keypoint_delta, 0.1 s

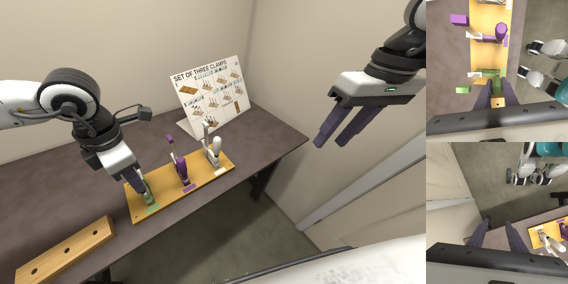R 301 269 264, 0 100 0, -100 0 -8, 50. L -207 365 198, -1 100 0, 70 1 -72, 27. Base. Camera 1338, 0 72 70, 100 0 0

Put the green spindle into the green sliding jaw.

R500501500 L501502500473499514527500485 B500500500
